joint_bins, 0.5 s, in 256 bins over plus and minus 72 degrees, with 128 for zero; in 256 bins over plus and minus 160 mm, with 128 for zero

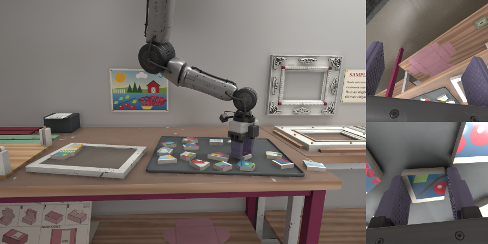R joints -6 26 -113 92 -16 -72 30, -157 -109 26, 0 0 -100, -100 5 0, 46. L joints 48 -2 -61 69 40 -96 56, 525 -64 276, 0 0 -100, 0 -100 0, 94. Torso joints 678. Base. Camera 530 309 292, -68 -70 -21, -71 70 1

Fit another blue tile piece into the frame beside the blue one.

133 138 128 148 130 120 127 119 128 128 128 128 128 128 128 255 128 128 128 128
